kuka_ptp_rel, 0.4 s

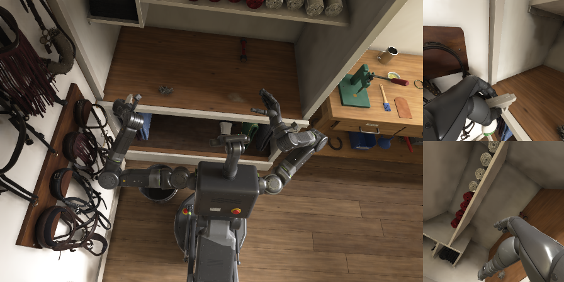R joints 122 44 -28 136 -117 88 -27, 387 -93 1241, 41 91 13, 91 -41 -1, 96, tips 15 -12 123, 21 106 124, 4 106 125, -13 107 122, -28 104 102. L joints 137 97 -73 120 61 -96 97, 445 530 1020, 66 -8 -75, -24 -96 -11, 18, tips 16 -29 124, 21 -62 125, 4 -62 125, -12 -61 122, -28 -59 109. Torso joints 97. Camera -305 176 2212, 44 -7 -90, 5 -99 10

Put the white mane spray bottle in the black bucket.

R: PTP_REL {A1 -0.39, A2 -0.22, A3 0.30, A4 0.08, A5 -0.17, A6 0.23, A7 -0.15}
L: PTP_REL {A1 -0.13, A2 15.31, A3 -13.01, A4 9.72, A5 0.54, A6 19.07, A7 -6.95}
L: GRIP(3.0)
